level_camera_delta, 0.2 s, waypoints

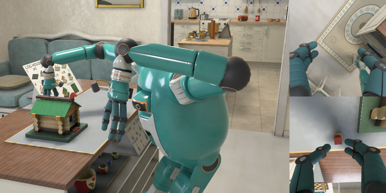R -509 581 1712, 1 100 -1, -30 -1 -95, 32, tips 0 -25 146, 12 24 147, -12 24 147. L -104 384 889, -22 95 -22, -37 12 92, 93, tips 0 56 146, 12 -55 147, -12 -54 147. Base. Camera 669, 0 30 95, 100 1 0

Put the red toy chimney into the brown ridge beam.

R500507499501499500500t500500500i500500500m500500500 L500500500500500500501t500501500i500500500m500500500 B500500500
